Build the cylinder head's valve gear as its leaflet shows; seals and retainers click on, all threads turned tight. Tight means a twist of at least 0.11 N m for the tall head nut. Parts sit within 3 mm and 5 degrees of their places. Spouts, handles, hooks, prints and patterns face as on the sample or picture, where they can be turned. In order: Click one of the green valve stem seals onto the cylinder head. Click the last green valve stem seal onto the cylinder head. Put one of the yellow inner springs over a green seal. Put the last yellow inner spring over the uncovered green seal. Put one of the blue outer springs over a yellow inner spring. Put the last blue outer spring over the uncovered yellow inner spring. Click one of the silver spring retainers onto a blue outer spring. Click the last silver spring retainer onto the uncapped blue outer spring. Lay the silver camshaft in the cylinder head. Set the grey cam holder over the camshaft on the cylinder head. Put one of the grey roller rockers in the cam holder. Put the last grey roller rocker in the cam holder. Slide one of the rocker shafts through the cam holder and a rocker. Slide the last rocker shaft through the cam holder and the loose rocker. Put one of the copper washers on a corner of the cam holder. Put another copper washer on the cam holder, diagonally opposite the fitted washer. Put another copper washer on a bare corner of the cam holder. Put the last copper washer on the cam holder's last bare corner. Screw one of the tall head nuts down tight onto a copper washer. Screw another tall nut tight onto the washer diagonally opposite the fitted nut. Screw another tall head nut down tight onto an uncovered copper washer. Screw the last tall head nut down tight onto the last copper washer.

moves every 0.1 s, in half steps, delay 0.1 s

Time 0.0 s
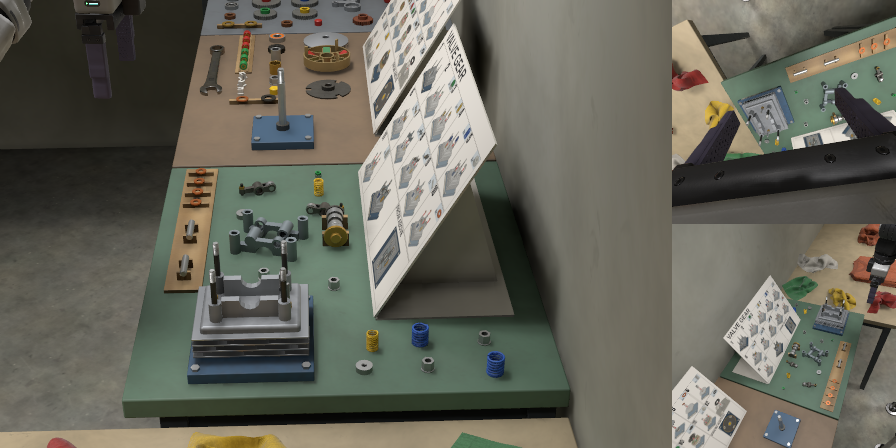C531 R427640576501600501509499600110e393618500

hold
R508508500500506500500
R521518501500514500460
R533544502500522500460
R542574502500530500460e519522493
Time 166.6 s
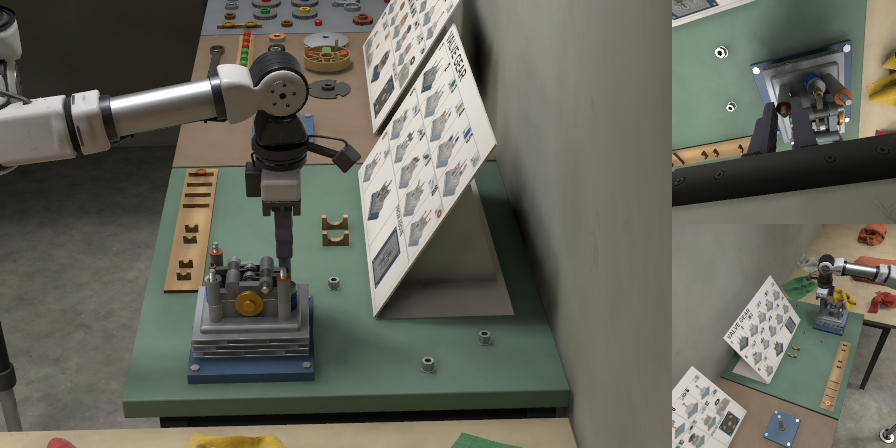C531 R480692554500600501502501400017e391647546

hold
R500502500500500500510
R500502500500500500504
hold
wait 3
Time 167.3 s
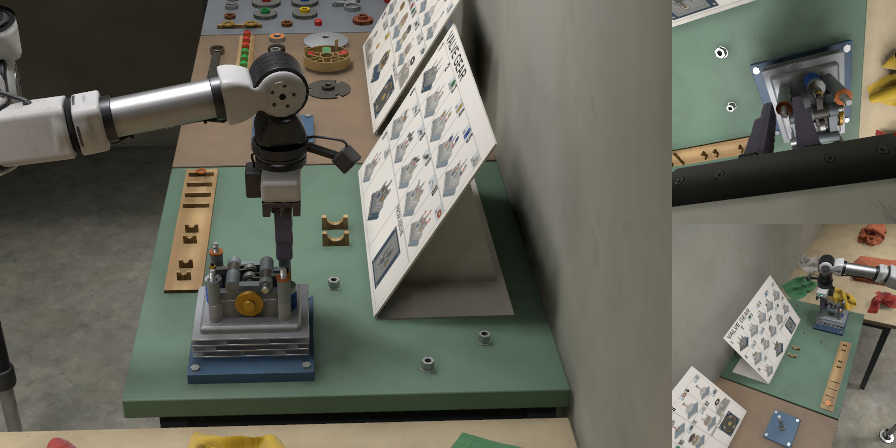C531 R480693554500600501502501400021e391647545

R500486500
R500462500
R494448518500500500505
R482452550
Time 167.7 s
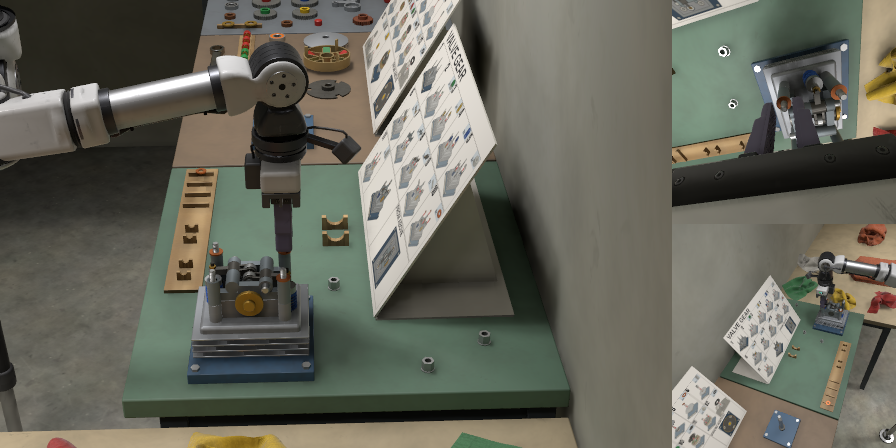C531 R480688554500600501502501400021e391646546

R471472580
R464496596
R461512601
R460520603
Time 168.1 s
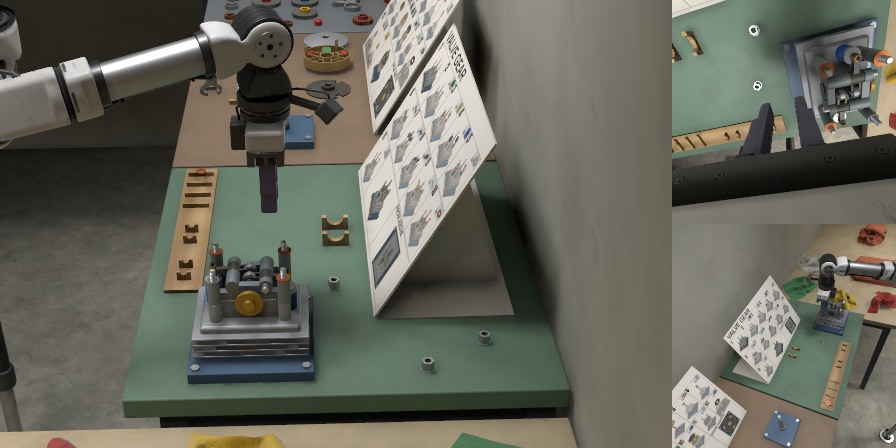C531 R474683571501600500502500400026e389641546

R462522604e502504500
R462524604
R462528602
R462528602
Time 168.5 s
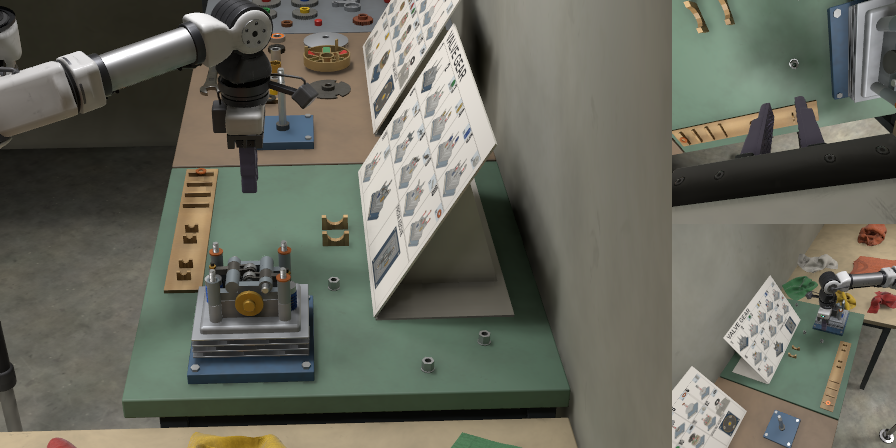C531 R466688592501600500502500400026e388641546

R461530601
R461532601
R461532601
R461532601
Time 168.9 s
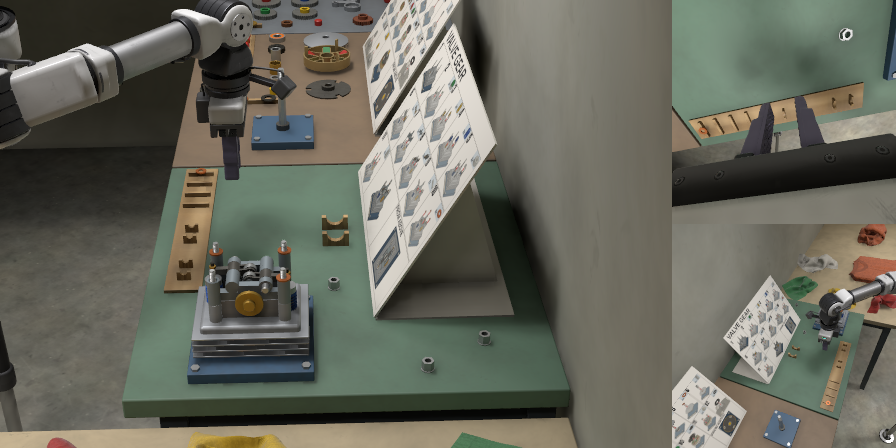C531 R458695613501600500502500400026e393640548

R463534598
R463536598
R463538598
R464540596
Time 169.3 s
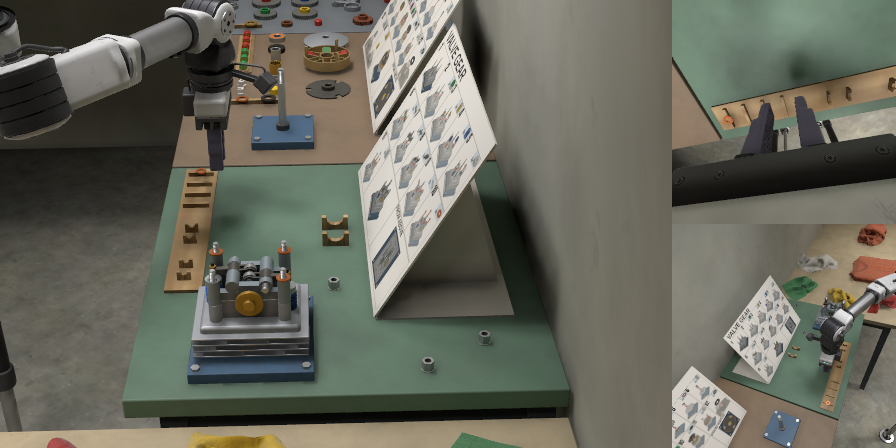C531 R450702634501600500502500400026e405638554

R464544594e577504551
R465546591
R470548578
R479544557
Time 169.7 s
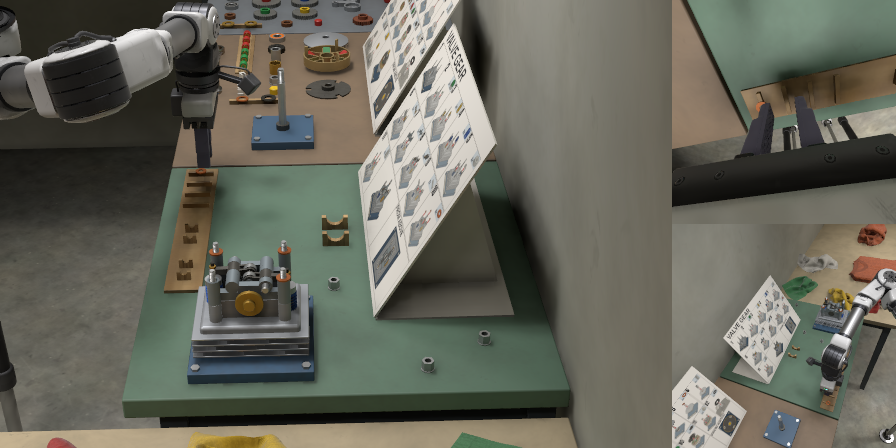C531 R443711654500600500502500400026e421638565

R487534532
R495516512
hold
hold
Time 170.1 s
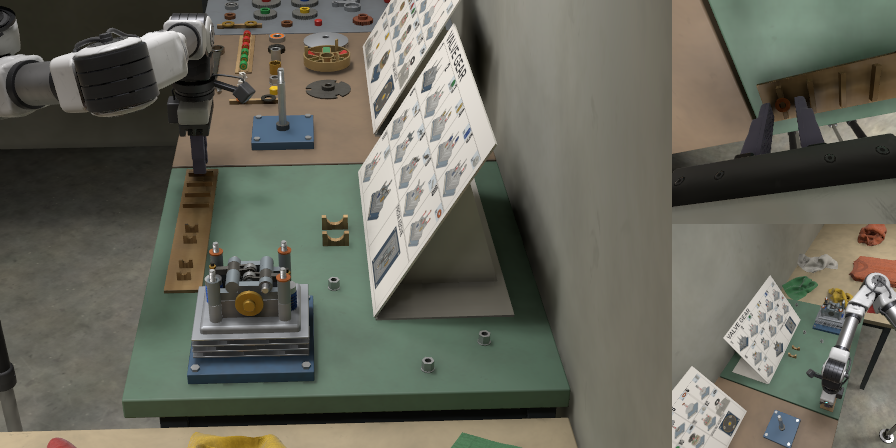C531 R441717660500600500502500400026e428639572

hold
hold
R500508502
R501516504500500500474
R500514502
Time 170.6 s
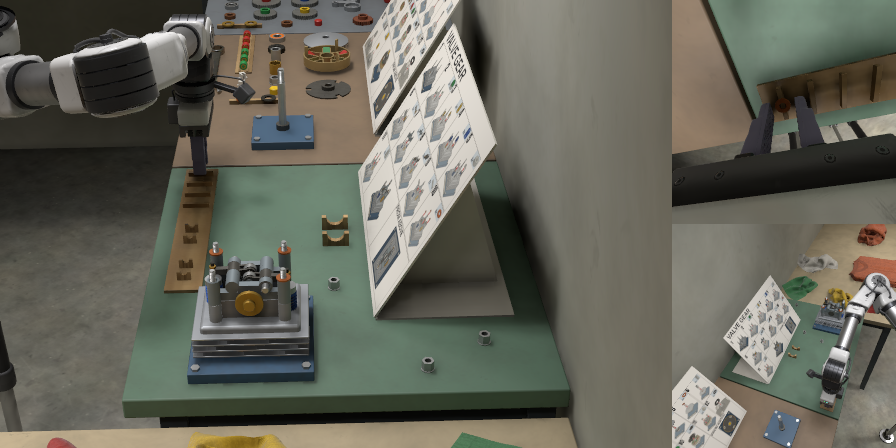C531 R441718660500600500502500400026e429640572

R500506500
hold
hold
hold
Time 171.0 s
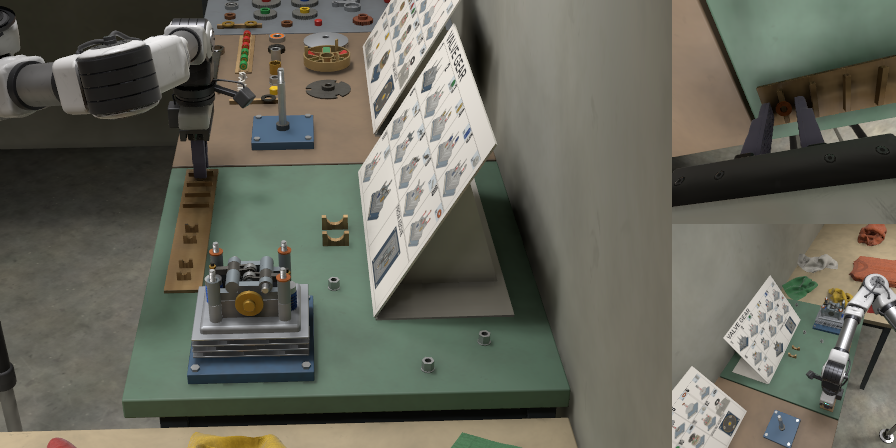C531 R441719660501600500502500400026e429640572

hold
hold
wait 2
R502482483
R507462461
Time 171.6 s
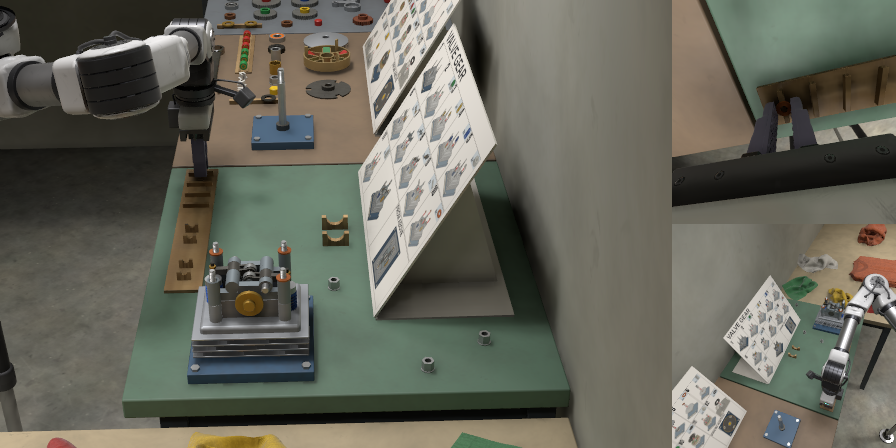C531 R441719660500600500502500400017e429640572

R510452432
R512450410
R515454397
R517456395e401508436
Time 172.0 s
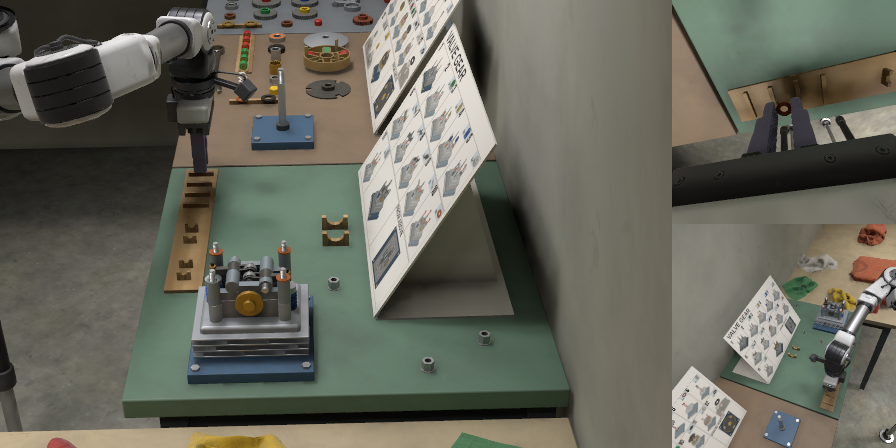C531 R443711647501600501502501400017e416638561

R517460395
R516462393
R516464393
R516466391
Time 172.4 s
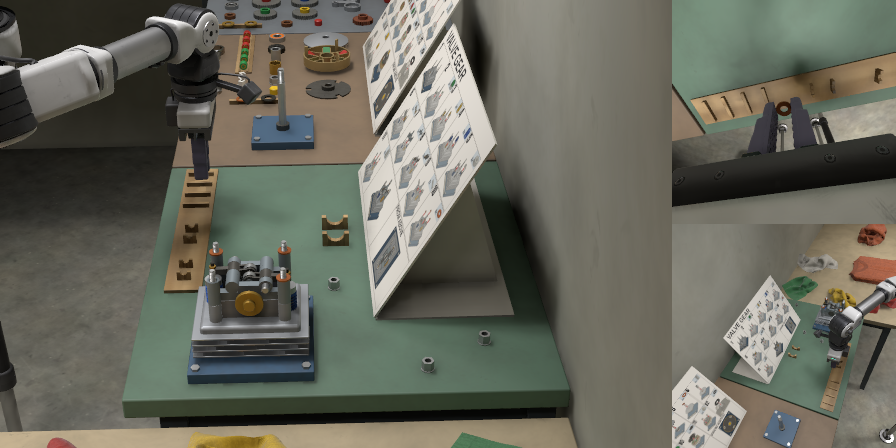C531 R446702625501600501502501400017e395640549

R518468390
R518468390
R518470390
R517472388
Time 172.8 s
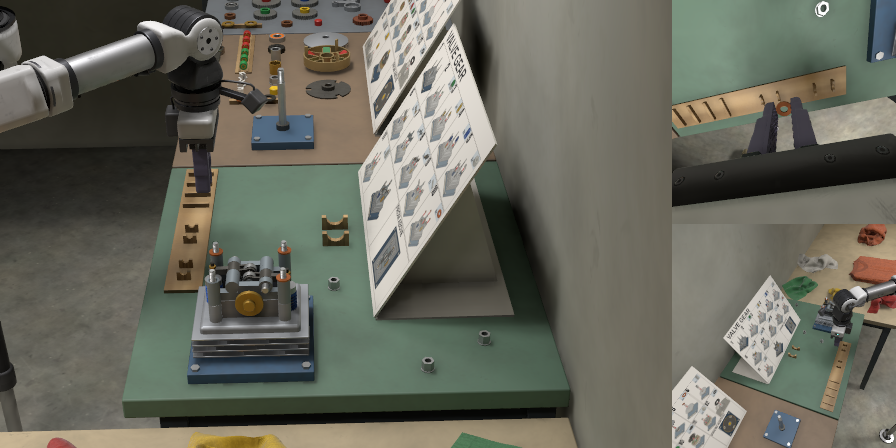C531 R450694599500600501502501400017e379642544

R517472388
R517472388
R517474388
R517476388
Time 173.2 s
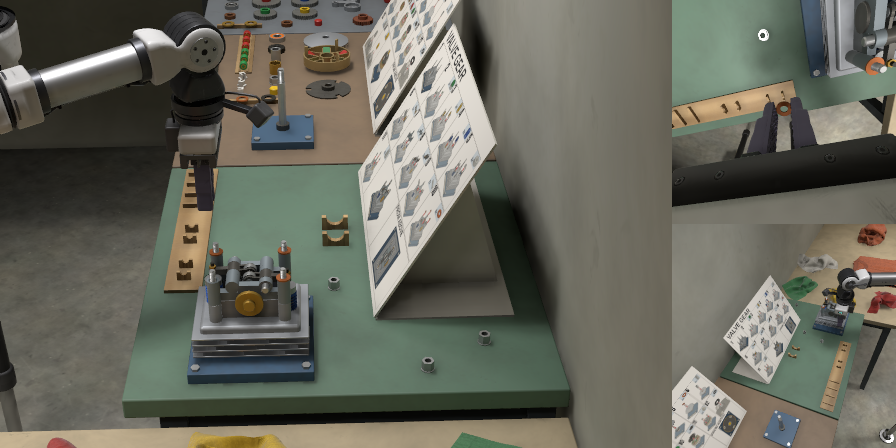C531 R453688575500600501502501400017e370643543

R517480388
R517482386
R517488386
R516496393
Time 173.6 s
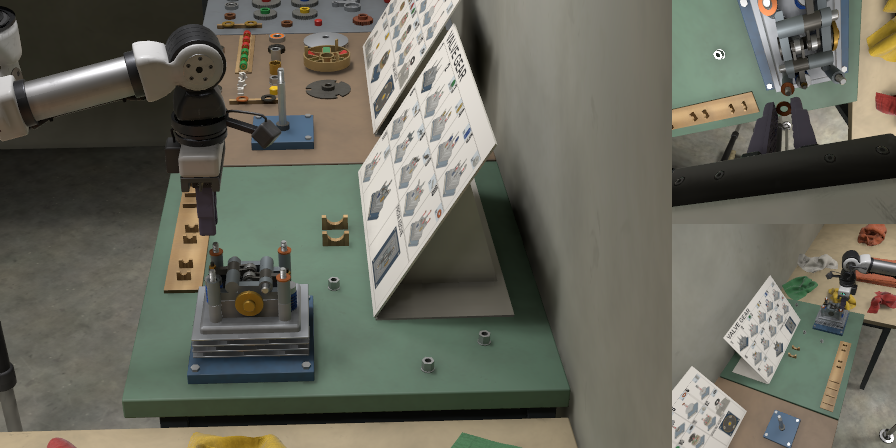C531 R456683552500600501502501400017e368644542

R513516420
R509530454
R504526483
hold
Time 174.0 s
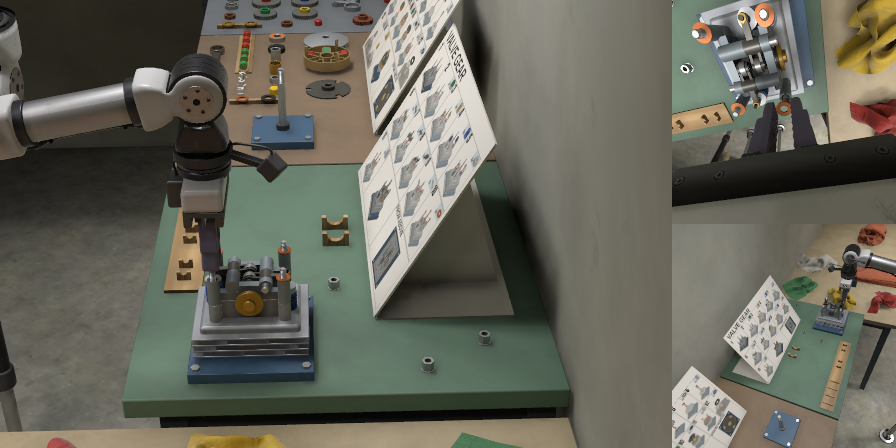C531 R459687537500600501502501400017e370646542

hold
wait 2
R500502500
R500504500
R500508500
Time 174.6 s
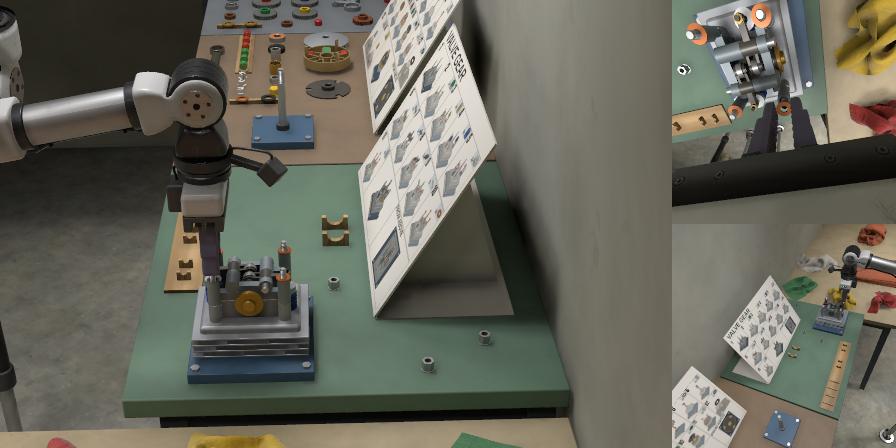C531 R459688537500600500502500400017e370647542

R500510500
R500510500
R500510502
R500510502
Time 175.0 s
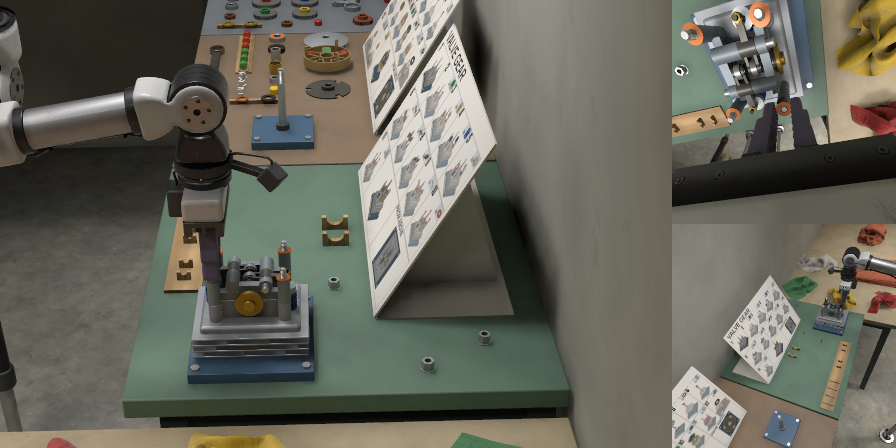C531 R459690537500600500502500400017e370648542

R500510500
R500510500
R500510500
hold
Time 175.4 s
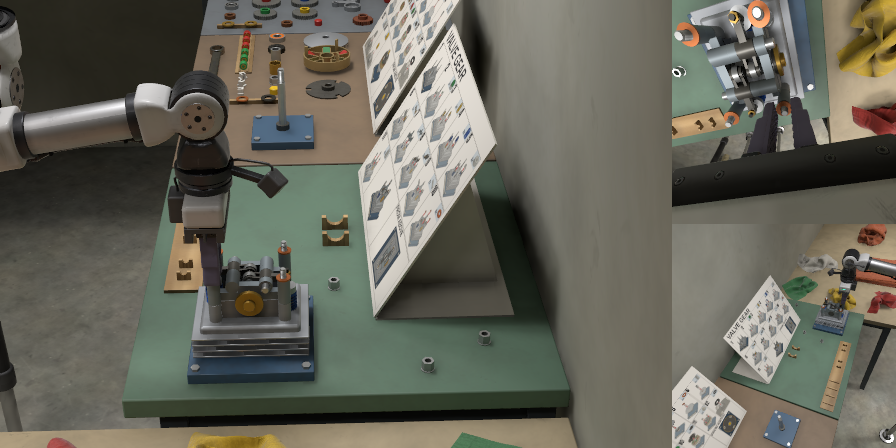C531 R459692537500600500502500400017e370649541

hold
hold
R500500500500500500510
R500500500500500500504
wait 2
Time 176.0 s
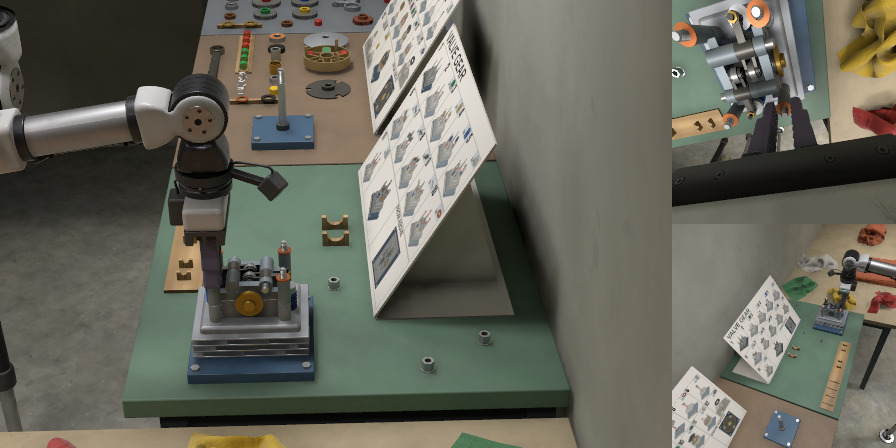C531 R459692537500600500502500400022e369649541

hold
hold
hold
hold
R500490502500494500500
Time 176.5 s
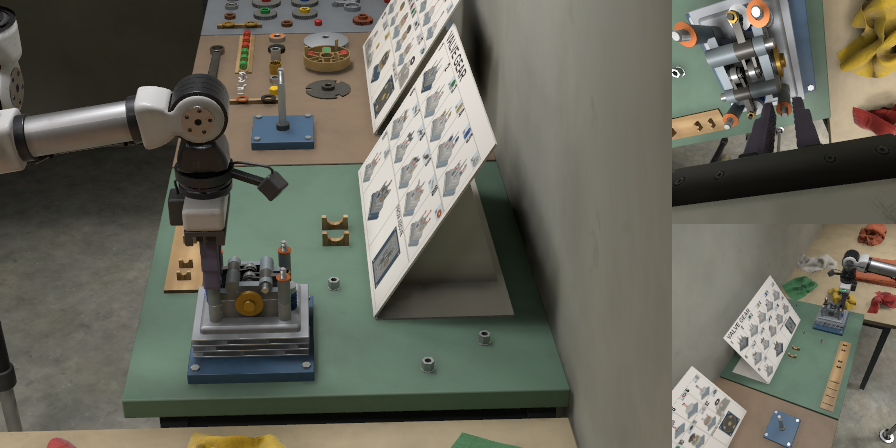C531 R459692537500600500502500400021e369649541

R503472503500486500500
R505454513500478500507
R507442529500470500500e509452512
R513454550500466500500e514454513
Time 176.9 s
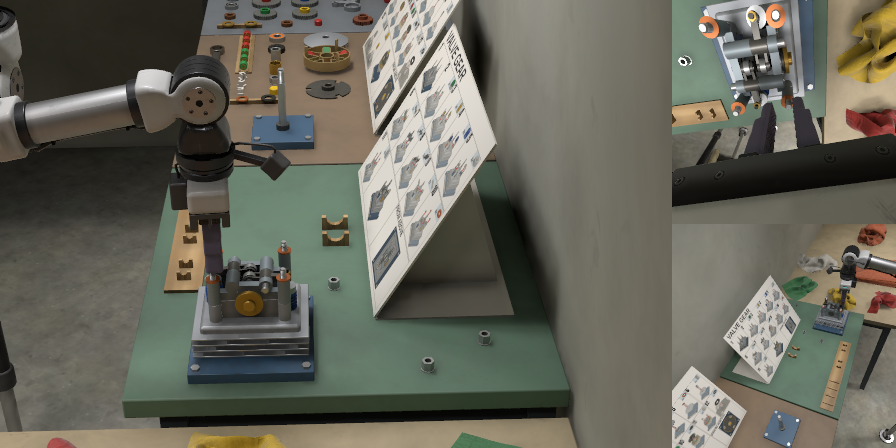C531 R459687538500600500511500401021e371647542

R517482568500464500500
R522514577500464500500
R521534575500462500500
R518544572500462500500
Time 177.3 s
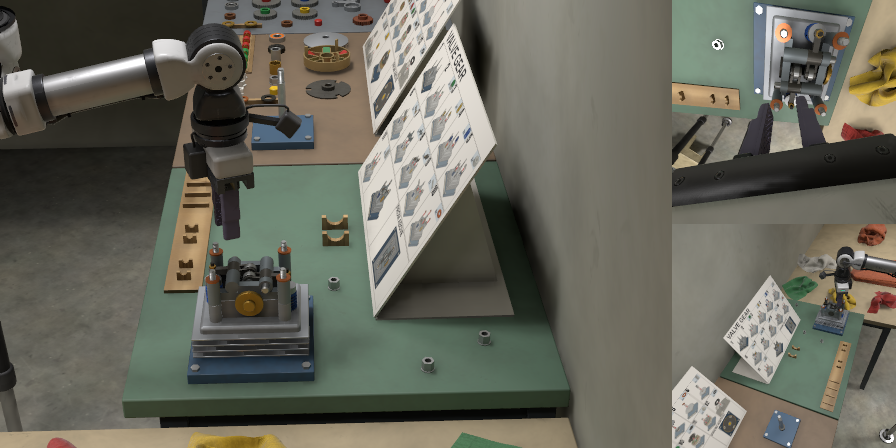C531 R463683553501600500539500408028e374642543

R518550570500464500500
R517556566500464500500
R516560562500462500500
R515562560502462500500
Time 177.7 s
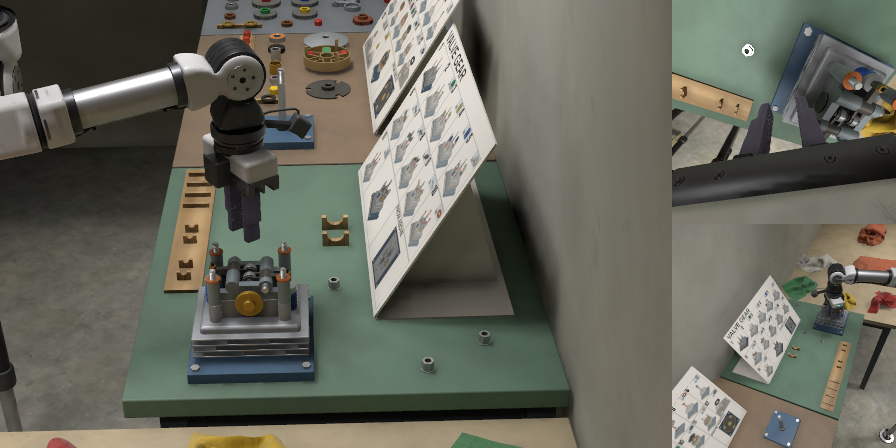C531 R466693566500600499559499420028e380647543

R516562556502464500500
R513566552500464500500
R512568548500464500500
R510564539500466500500
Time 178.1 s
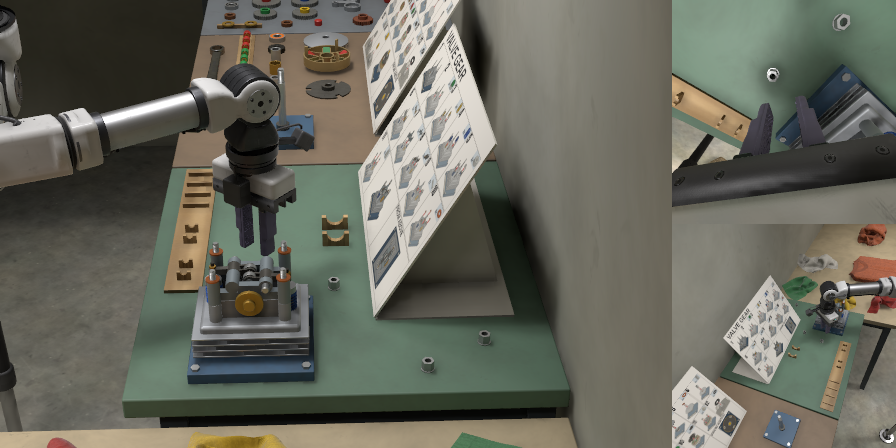C531 R470708579500600499581499441028e386654543

R506552525500474500500
R503534514502484500500
R501514506
R500504500500498500500
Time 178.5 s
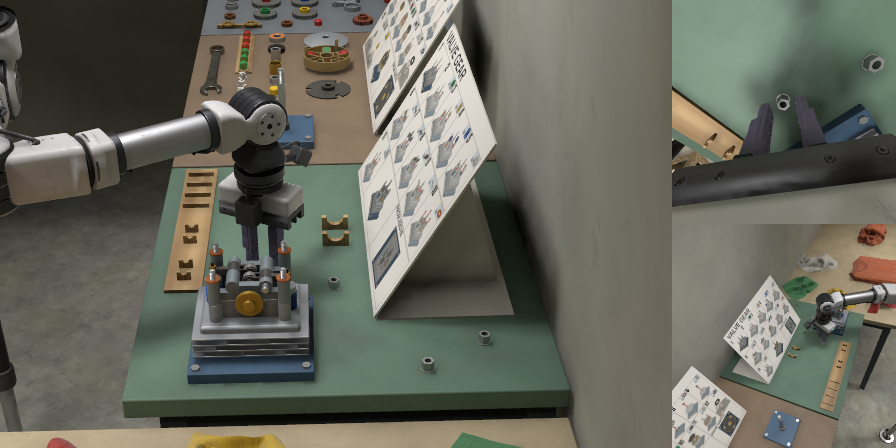C531 R471717583500600500589500455028e390659543

hold
hold
R498516500
R498528499500498500472
R500524498
